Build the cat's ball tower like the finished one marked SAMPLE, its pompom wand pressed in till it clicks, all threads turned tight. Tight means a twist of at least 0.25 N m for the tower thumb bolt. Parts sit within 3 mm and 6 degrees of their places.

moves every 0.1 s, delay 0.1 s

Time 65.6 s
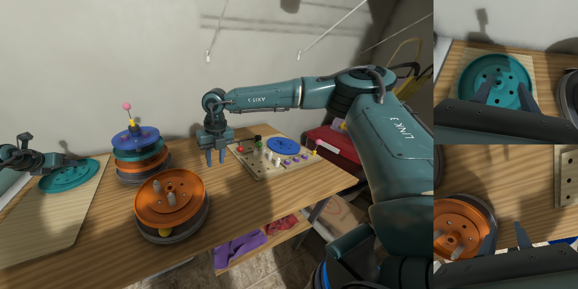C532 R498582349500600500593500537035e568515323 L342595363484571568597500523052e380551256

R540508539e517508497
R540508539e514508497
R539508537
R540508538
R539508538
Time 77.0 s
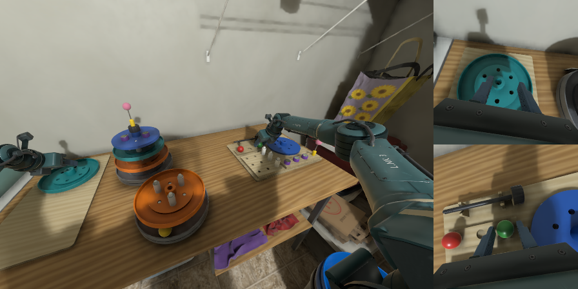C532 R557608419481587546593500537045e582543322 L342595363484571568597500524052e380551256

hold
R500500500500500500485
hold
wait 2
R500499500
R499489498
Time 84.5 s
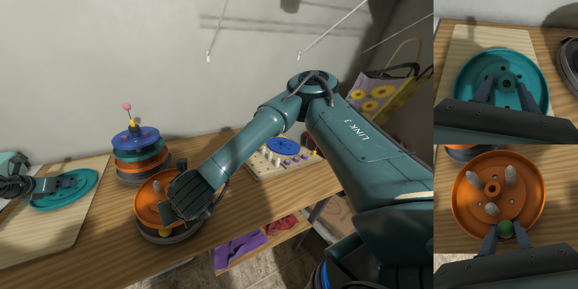C532 R473594311474587542585500552034e545517326 L348606347493571570599500510052e370555237

hold
hold
hold
hold
R500498500 L500498499500500500492
R500490500 L502488499
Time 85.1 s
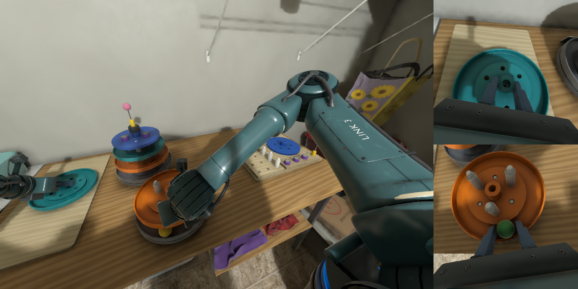C532 R473594311474587542585500552042e545517326 L348606347493571570599500510032e370555237

R502480501 L506475497
R511472506497501498500 L518468491
R522471514495502497500 L529468483
R533482523494502496500e551495493 L539475478
R542495529494502496500e557505491 L544481475
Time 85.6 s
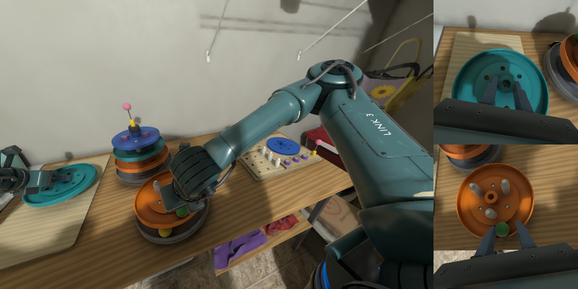C532 R477584313477589540586500551042e554512324 L355595343492571570599501510032e368550231

R545504532493502496500e556511489 L546486474
R546506533494502497500 L547486474
R546506533494502497500 L548486476
R546506532494503496500 L548486478
R545506532494503496500 L548486481
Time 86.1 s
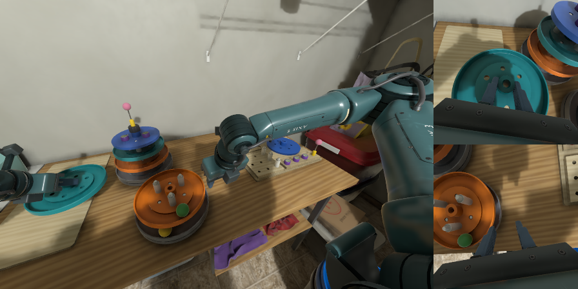C532 R500584330483594530588501548042e583518318 L378586330492570571599501511032e365546219

R545506532494502496500 L549485483500500499500
R546506532495502497500e528512482 L551485487
R546505533495502497500e524510483 L552485491
R545505532494502497500e517509487 L552485495e505494530
R545505532494502497500e512508490 L552486498499500500500e508493537
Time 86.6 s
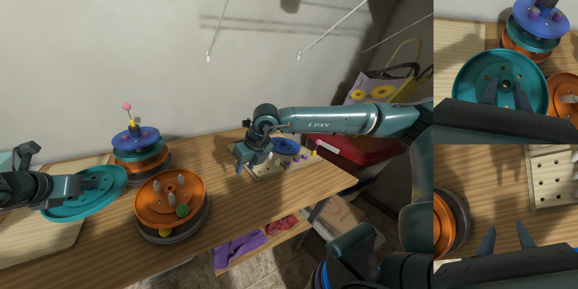C532 R524587346490597520590500544042e599526309 L404578322492570571599500511032e365545223

R546505533494502497500 L552485501e512491544
R546505533494502497500 L552485504
R545506532494502497500 L552486506
R545506532494502497500 L552486508
R544506532495502497500e494499507 L551486509
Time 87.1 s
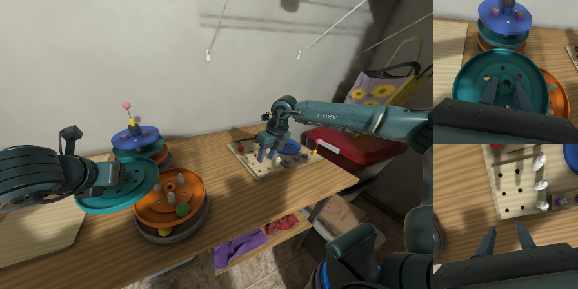C532 R547589363495599509591501541042e604529305 L431570323492571570599500512032e373540245

R541507530495502497500e491497509 L550488509
R532510523496502497500 L547498508
R521512514 L540510507
R509507507 L525517504
L511519501
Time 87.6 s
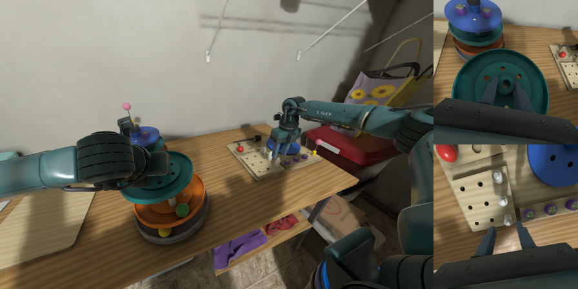C532 R566594376500600500593500538042e600530309 L456568328492571570599500512032e389538267

L502514500
R499500500500500500500
L500500500
R500500500
hold
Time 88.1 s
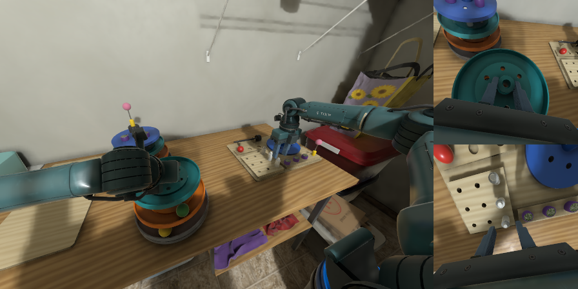C532 R566595377500600501593500538042e600531309 L459574328492571570599500511032e391541269

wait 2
R500509499500500500494 L500505500
R500517498 L500509501
R500520498 L500511501
R500516499 L500508500
R500510500 L500507499
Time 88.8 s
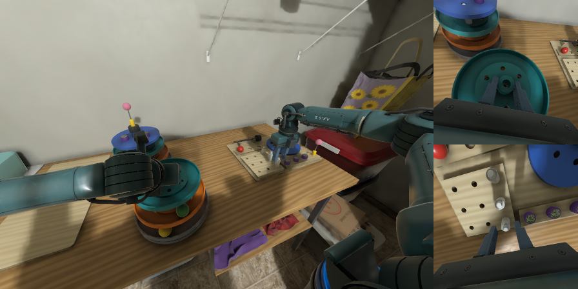C532 R566600376500600500593500538036e600532309 L458577328492571570599500511032e391543269

L500506500
L500504500
hold
hold
hold
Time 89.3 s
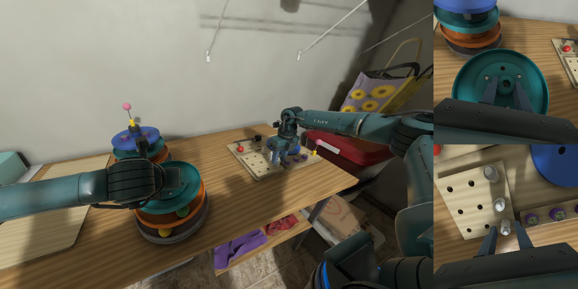C532 R566603376500600501593500538036e600533310 L458579328492570570599500511032e391544269

R500500500500500500478 L500500500500500500522
hold
hold
hold
hold
hold
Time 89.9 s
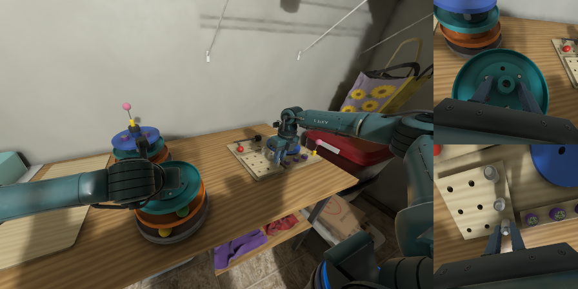C532 R567603376500600501593500538018e600533310 L458579328492570570599500511054e391544269

R500500500500500500495 L500499500
L500491500500499500500
R500498500 L499482500499498500500
R498490499 L496478499497493500500
R493481496 L493480497495487499500e509483507
R479477489 L488481495493484498500
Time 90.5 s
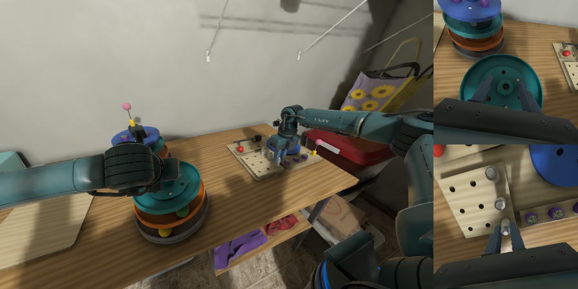C532 R566600376500600501593500538018e600533309 L457572328487572568598500518054e392541270

R466478482 L483482493493482498500
R457481478 L480484492493482498500e501481499
R455484477e491491506 L479486491493483497500e499477495
R454485476499500500500e488488508 L477486491493482497500e496475492
R454484476 L477486490493482496500e496475491
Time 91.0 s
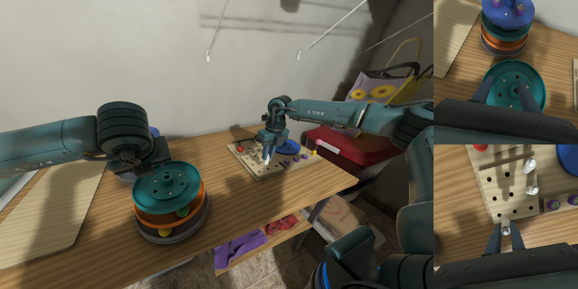C532 R547590366500600501593500538018e598528310 L448563324472581552588500547054e394531270

R454485476 L477486490493482496500e494476489
R454485476 L477486490494482495500e494478488
R454484476 L477487490494483495500e494479487
R454485476 L477487490494483495500e494480486
R454485476 L478486490495482495500e494480485
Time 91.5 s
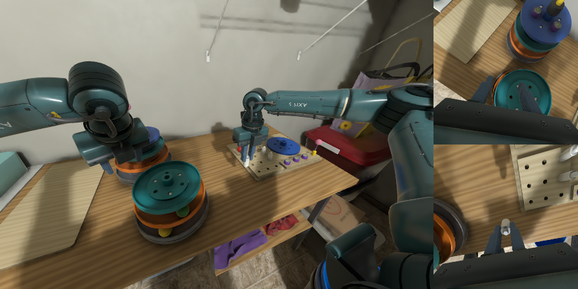C532 R523582353500600501593500538018e589522315 L436556319466588532569500573054e391519265

R454485476 L478486491496482494500e494481484
R454484476 L478486491496482494500e494482484
R454484477 L478486491496483494500e494483483
R454484476 L479486490496483493500e495484483
R454485476 L479486491497482493500e495485482
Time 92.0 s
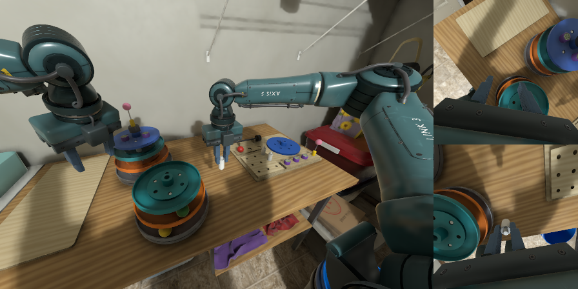C532 R499574341500600501593500537018e573514321 L425549314469594515542500591054e388510256

R453485476 L479485491498482493500e495486482
R453485476 L479485491498482493500e495487482
R455485476 L479486491498482493500e496488482
R454484476500500500500 L479486492499482493500e496488482
R454485477 L480486492500483493500e495493484
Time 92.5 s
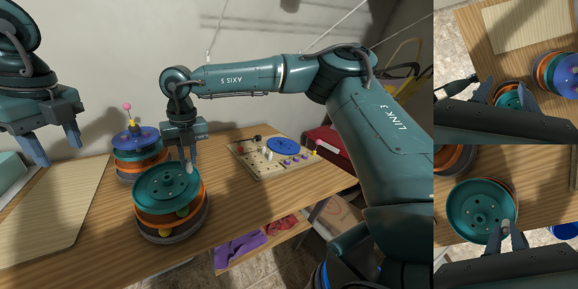C532 R474566329500600501593500537018e552507322 L414542309479598502511500599054e386502247

R455488477 L480486492500483493500e495494484
R460501480 L480486492500482492500e496493484
R468514484 L480485493501483492500e496495485
R481522491 L480487494501483493500
R492522496 L481490494501483494500
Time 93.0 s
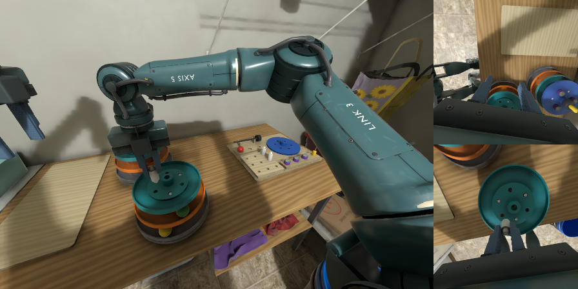C532 R454566318500600501593500537018e530505318 L404534305493600499480500598054e383499238

R499513499 L486496495502487495500
R500505500 L490501496502491497500
hold
L498501500500499499500
hold
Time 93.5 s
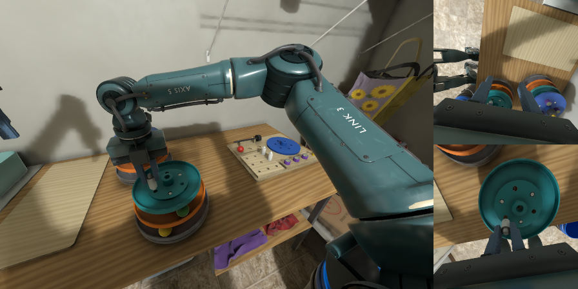C532 R453571318500600501593500537018e528507319 L398533303500600500463500593054e380501234

L500500500
hold
hold
R500506502
R500511504
R500512503
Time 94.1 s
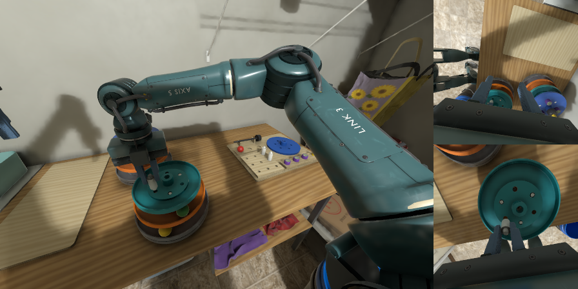C532 R453572318500600501593500537018e528507319 L398533303500600500463500593054e380501234

R500509501
R500508500
R500507500
hold
hold
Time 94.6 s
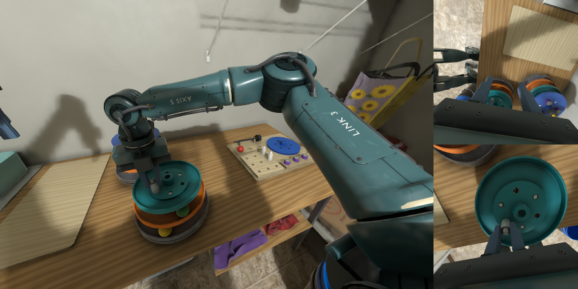C532 R453576319500600501593500537018e528510320 L398533303500600500463500593054e380501234

R500501500
hold
R500501500500500500517
hold
hold
hold
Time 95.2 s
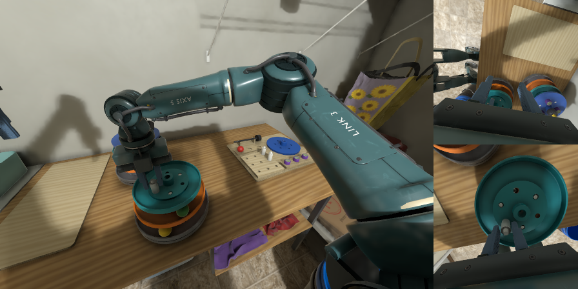C532 R453577319500600501593500537030e528510320 L398533303500600500463500593054e380501234

R500498500
R500490500
R501480501
R510472506
R520472513
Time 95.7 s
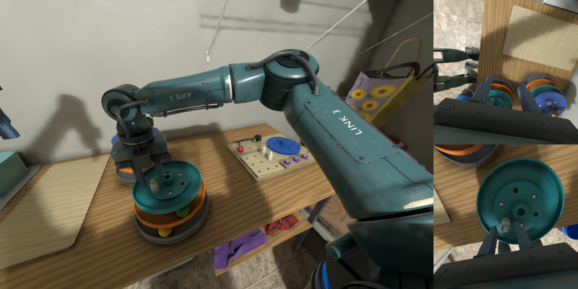C532 R453573319500600501593500537035e528508320 L398533303500600500463500593054e380501234

R532484520
R540499526
R545509529
R545511529500500500500e543506505
R545511529
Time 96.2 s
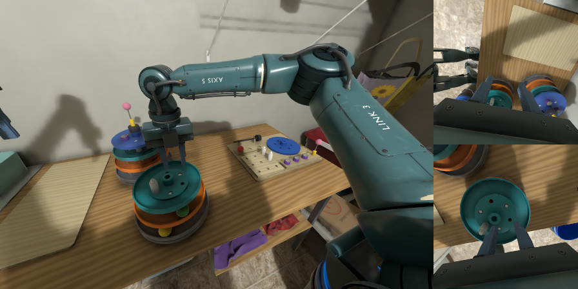C532 R470567330500600501593500537035e545507322 L398533303500600500463500593054e380501234

R545510529
R546511529
R545511528
R544511528
R544510529
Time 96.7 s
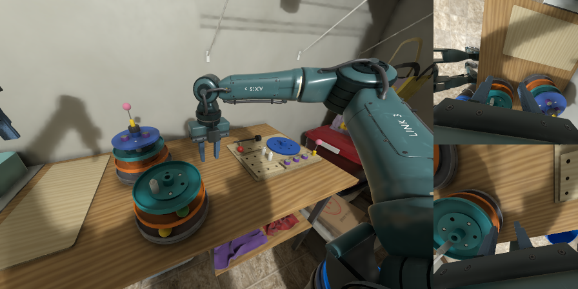C532 R494573345499600501593500538035e566513322 L398533303500600500463500593054e380501234

R544510529e529509493
R545510529e526508492
R544510529
R544510528
R544511528
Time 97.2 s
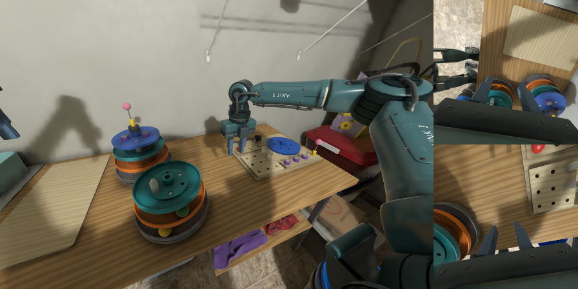C532 R517578360500600500593500538035e581519319 L398533303500600500463500593054e380501234

R545511529
R545511530
R545510529
R544510528e507506497
R544511528e503506500
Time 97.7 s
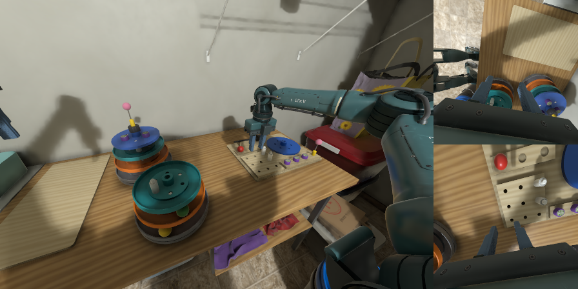C532 R540584374500600500593500538035e589525316 L398533303500600500463500593054e380501234

R542514528e500506501
R537518525e498511503
R526519517e497509504
R513519509
R504511504
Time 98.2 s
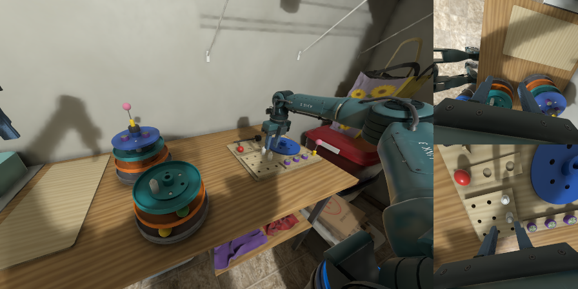C532 R560592387500600500593500538035e589529317 L398533303500600500463500593054e380501234

R501504501
hold
hold
hold
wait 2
R501509499
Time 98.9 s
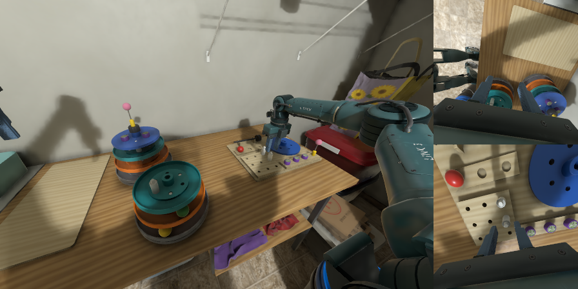C532 R561595388500600501593500538035e588530318 L398533303500600500463500593054e380501234

R501518499
R501521499
R500516500
R500509500
hold
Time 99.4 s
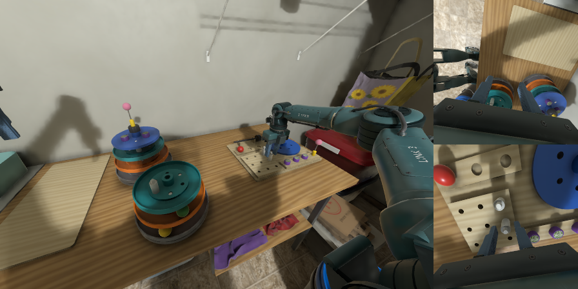C532 R562602388500600500593500538035e588533318 L398533303500600500463500593054e380501234

hold
hold
R500500500500500500478
hold
hold
hold
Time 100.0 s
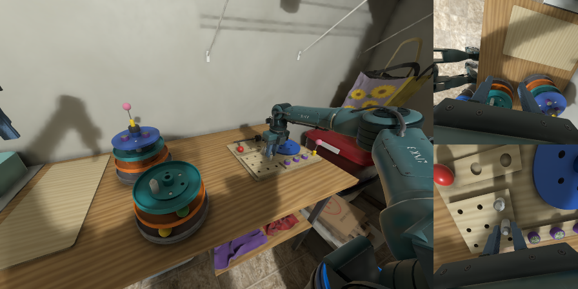C532 R562603388500600501593500538019e588533318 L398533303500600500463500593054e380501234

hold
hold
R499494500
R498483499
R488473494
R473472487
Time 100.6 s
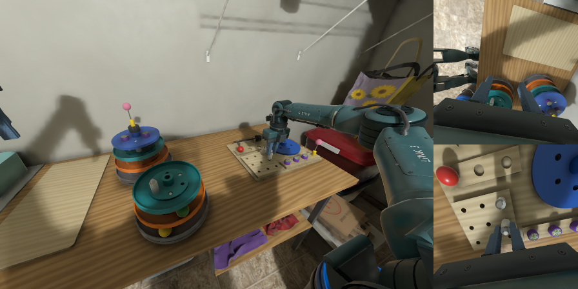C532 R561598387500600501593500538018e588532318 L398533303500600500463500593054e380501234

R460475481
R454481478
R451485476
R449486475e487486504
R450486476
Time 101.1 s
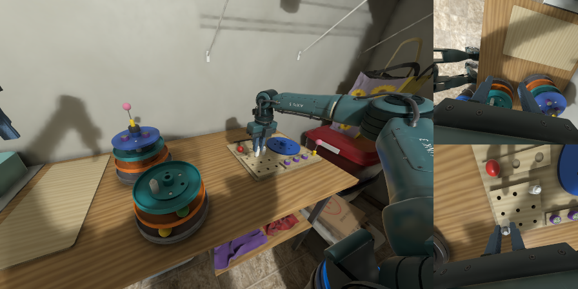C532 R539588377500600501593499538018e587526318 L398533303500600500463500593054e380501234

R450486476
R450487476
R450487476
R450486476
R450486476
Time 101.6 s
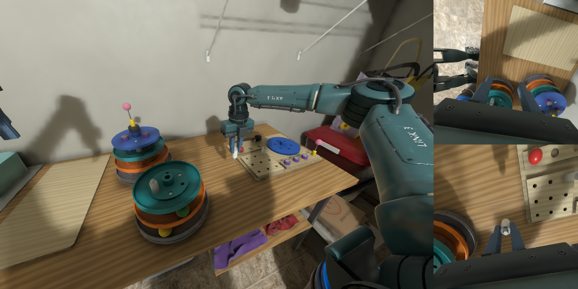C532 R513580364500600501593499537018e576520321 L398533303500600500463500593054e380501234

R451487476e468487505
R451487476e464486504
R450486476
R450486476
R450487476
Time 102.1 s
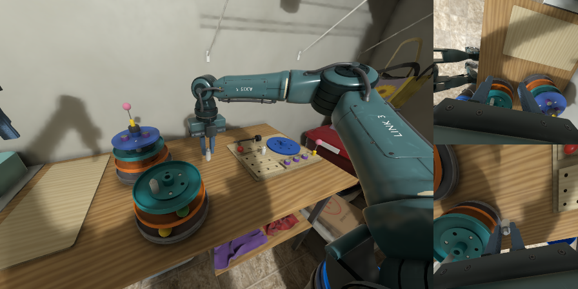C532 R487573352500600501593499538018e559514324 L398533303500600500463500593054e380501234

R450487476
R451488477
R451490477499500500500
R459498481
R472509487
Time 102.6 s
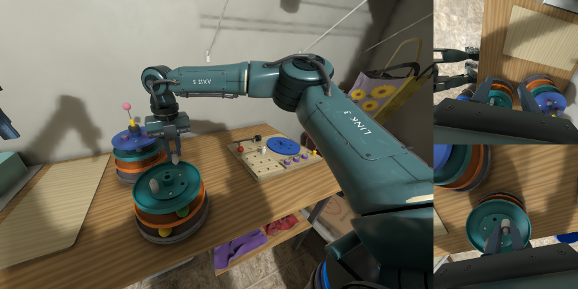C532 R461567340500600500593500537018e537510323 L398533303500600500463500593054e380501234

R487513494
R496508498
hold
hold
hold
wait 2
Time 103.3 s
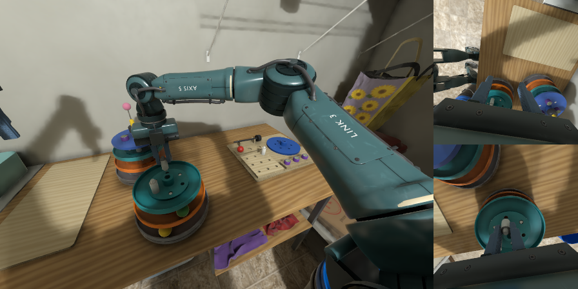C532 R456571337500600500593500537018e529512322 L398533303500600500463500593054e380501234

hold
R501506502
R501511503501500500500
R501513502
R500509501
R500508500
R500507500
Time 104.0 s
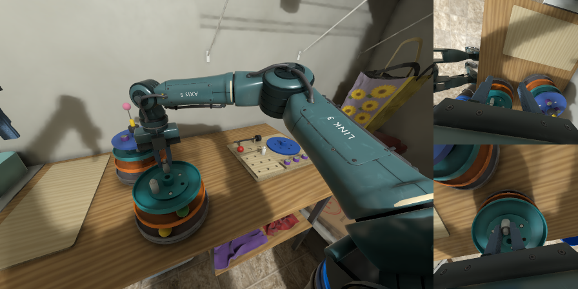C532 R456575338500600501593500538018e530514323 L398533303500600500463500593054e380501234

hold
R500501500
hold
hold
R500501500500500500517
hold
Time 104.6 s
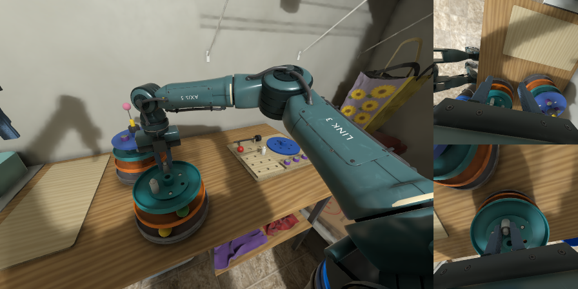C532 R456577338500600501593500538018e530515323 L398533303500600500463500593054e380501234

hold
hold
R500494500e500494498
R500485500
R505476503
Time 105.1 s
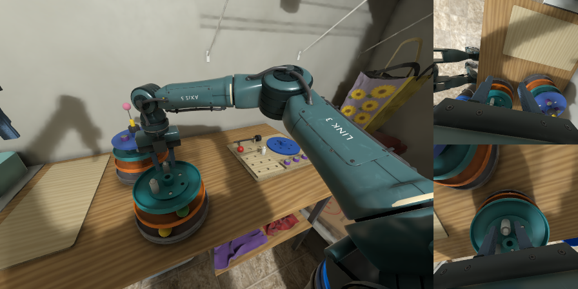C532 R456576338500600501593500537035e530514323 L398533303500600500463500593054e380501234

R514472509501500501500
R526478517502500501500
R537494522502500501500
R544507527502500501500
R545512528502500501500
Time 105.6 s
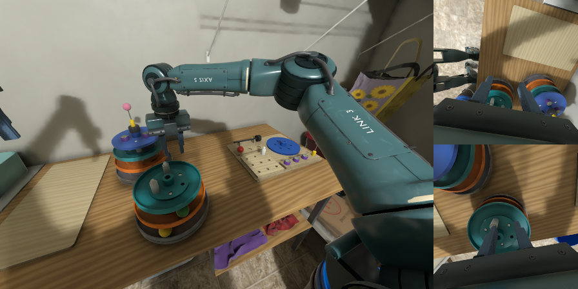C532 R464566343499600503593500537035e539510323 L398533303500600500463500593054e380501234

R545513528502500500500
R544513527502500500500
R545513528502500501500e534507499
R545512528502500501500
R544511528502500501500
